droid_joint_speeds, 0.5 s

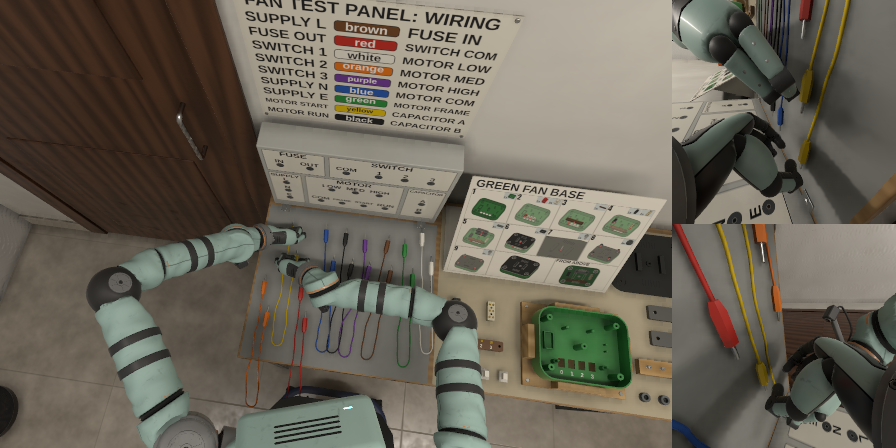R joints 86 22 -78 91 47 -54 17, 535 145 31, 65 0 -76, 0 100 0, 10, tips 14 23 90, 15 56 91, 6 36 62. L joints 102 65 -114 98 129 -1 -85, 613 171 28, 64 1 -77, 0 100 1, 11, tips 15 -23 91, 14 -56 92, 6 -36 62. Torso joints 175. Base. Camera 223 -11 1146, 35 5 -93, 14 -99 0

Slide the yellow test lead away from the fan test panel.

[-0.10, -0.05, -0.03, -0.09, -0.14, 0.08, -0.02, 0.87, 0.000, 0.000, 0.000, 0.000, 0.000, 0.000, 0.000, 0.000, 0.000, -0.18, -0.06, 0.10, -0.08, -0.08, 0.03, -0.03, 0.87, 0.000, 0.000, 0.000, 0.000, 0.000, 0.000, 0.000, 0.000, 0.000, 0.000, 0.000, 0.000, 0.000]
